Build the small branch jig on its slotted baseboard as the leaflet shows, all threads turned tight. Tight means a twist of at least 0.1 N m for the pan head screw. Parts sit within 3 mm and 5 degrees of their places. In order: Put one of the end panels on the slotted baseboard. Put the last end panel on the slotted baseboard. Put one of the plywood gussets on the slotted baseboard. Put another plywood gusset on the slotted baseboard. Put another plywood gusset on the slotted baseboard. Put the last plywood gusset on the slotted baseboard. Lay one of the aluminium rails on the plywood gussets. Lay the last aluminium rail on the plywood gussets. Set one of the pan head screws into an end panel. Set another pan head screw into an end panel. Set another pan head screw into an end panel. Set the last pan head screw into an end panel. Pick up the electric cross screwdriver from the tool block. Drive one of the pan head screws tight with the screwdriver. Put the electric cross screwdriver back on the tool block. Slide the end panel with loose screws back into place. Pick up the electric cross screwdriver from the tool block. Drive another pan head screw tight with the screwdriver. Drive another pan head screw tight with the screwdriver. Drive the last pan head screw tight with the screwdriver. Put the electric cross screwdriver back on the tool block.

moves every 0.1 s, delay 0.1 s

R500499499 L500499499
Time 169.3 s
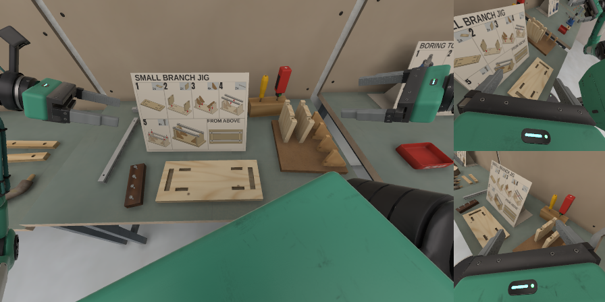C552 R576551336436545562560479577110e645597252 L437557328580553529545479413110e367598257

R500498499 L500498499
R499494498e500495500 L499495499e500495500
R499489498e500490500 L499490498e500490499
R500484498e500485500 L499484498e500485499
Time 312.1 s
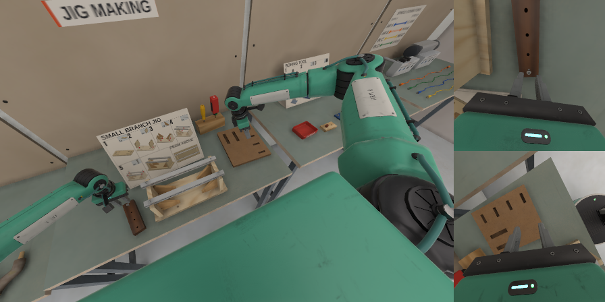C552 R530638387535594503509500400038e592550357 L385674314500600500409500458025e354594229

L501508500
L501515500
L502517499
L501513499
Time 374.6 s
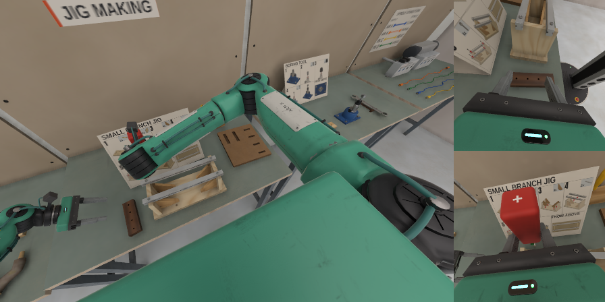C552 R425616349459562567585499552042e522563357 L381658303575558532539500408069e354595197

R533500548492497494500e550485513
R532501547491497494500
R532501548491497494500
R532500549492497495500
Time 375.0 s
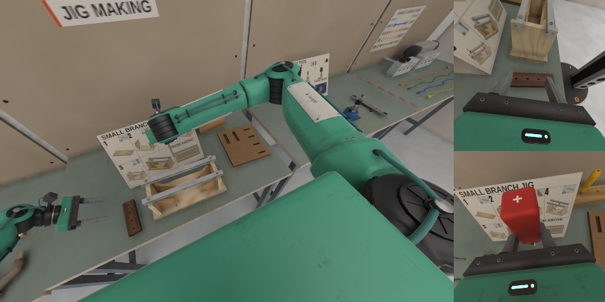C552 R438617369463573557583499556042e543557363 L381658302575558532539500408069e354595197

R532501550494498496500
R531500550496499497500
R530500550
R529500551
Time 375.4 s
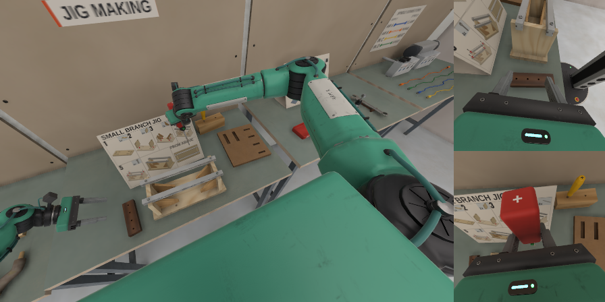C552 R450618391466580549581499558042e559554363 L381658302575558532539500408069e354595197

R529501553502501502500
R528500553504502503500
R528501554506502504500e516504498
R527501554508503505500e513507498
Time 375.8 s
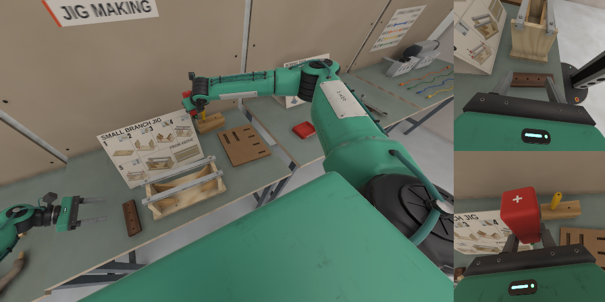C552 R462619413465578552582499557042e569556362 L381658302575558532539500408069e354595197

R526502554510504507500e511510498
R526503555510504507500
R525505554510504507500
R524508553509504506500
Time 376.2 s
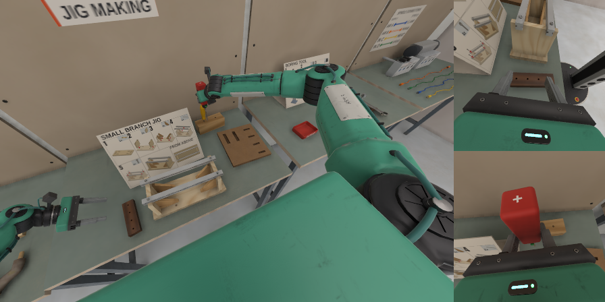C552 R473621437461567563585499553042e574558362 L381658302575558532539500408069e354595197

R523516551508503505500
R519522546507502504500
R513529532505502503500
R507531519
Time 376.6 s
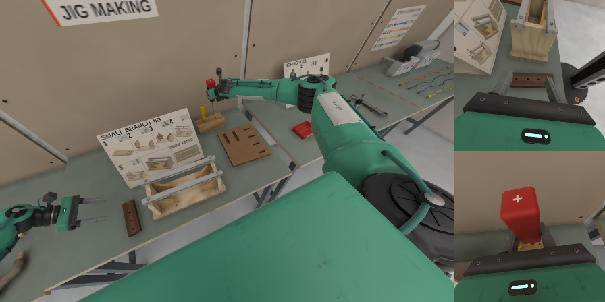C552 R481629458460558571587499550042e572566361 L381658302575558532539500408069e354595197

R503521507
hold
R500498497501500501500
R500498497
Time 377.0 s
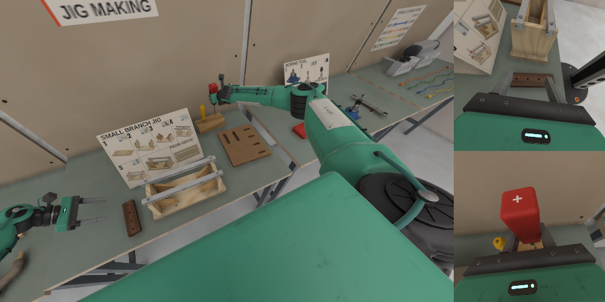C552 R483637461460557572587499549042e568572361 L381658302575558532539500408069e354595197

hold
R500500498
R502505497
R503509496500500500500
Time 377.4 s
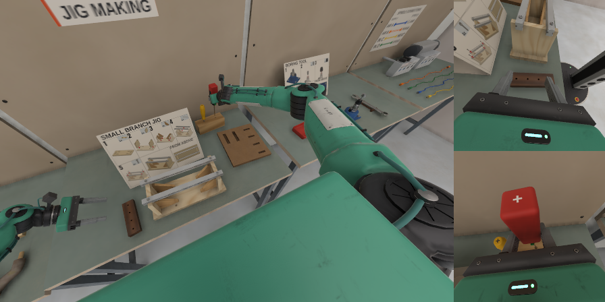C552 R483637461460556572587500549042e568572361 L381658302575558532539500408069e354595197

R503511497
R502509498
R501505499
R501501499
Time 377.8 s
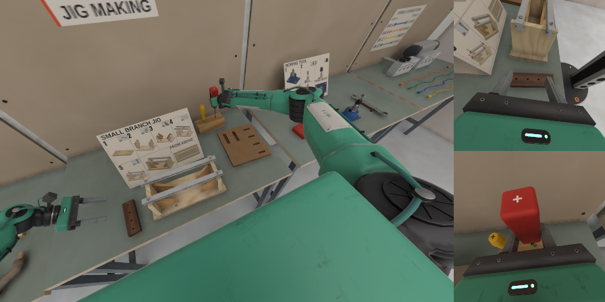C552 R483642461460557572587500549042e568575360 L381658302575558532539500408069e354595197

hold
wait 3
R501497498
hold
hold
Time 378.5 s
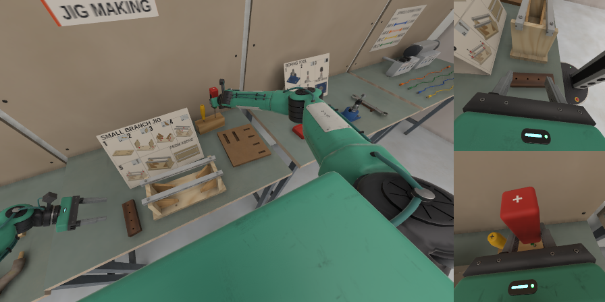C552 R483642461460557572587500549042e567575360 L381658302575558532539500408069e354595197

hold
R501510498
R501521498
R501526498
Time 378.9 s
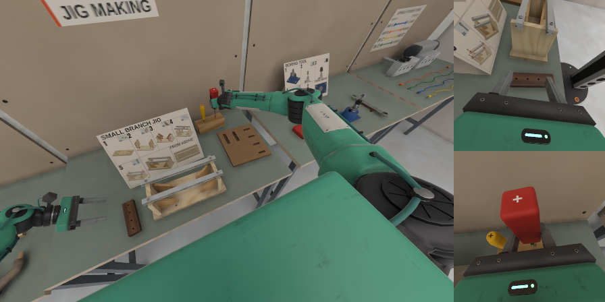C552 R483645461460557572587500549042e567576360 L381658302575558532539500408069e354595197

R501522499
R501516498
R502510498
R502505498
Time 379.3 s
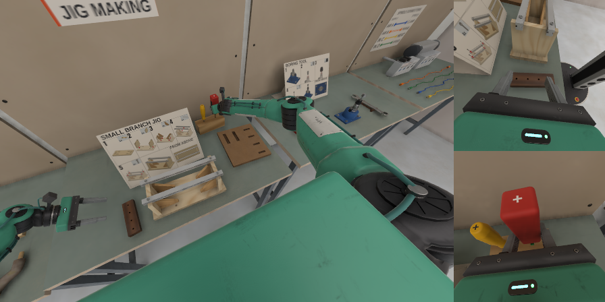C552 R483654460460557572587500549042e563583358 L381658302575558532539500408069e354595197

R501503498500500500524
hold
hold
hold
